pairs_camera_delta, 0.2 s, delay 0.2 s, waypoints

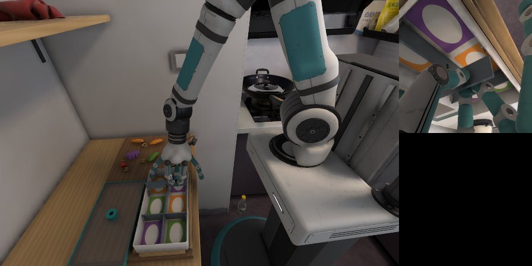R -81 166 632, -6 94 33, 5 34 -94, 0, tips 0 -5 144, 89 -29 145, 5 8 148, -6 8 147, -89 -29 145. Base. Camera 598, -3 -81 -59

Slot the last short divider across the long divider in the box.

position x=+1 y=+11 z=+8 rotation rx=+0.0 ry=+0.0 rz=+0.1 grip=+25 thumb thumb_x=+0 thumb_y=+24 thumb_z=-19 index index_x=+0 index_y=+0 index_z=+0 middle middle_x=-19 middle_y=-27 middle_z=-26 ring ring_x=+17 ring_y=-24 ring_z=-23 little little_x=+0 little_y=+0 little_z=+0 | base forward=+0 left=+0 turn_left=+0.0
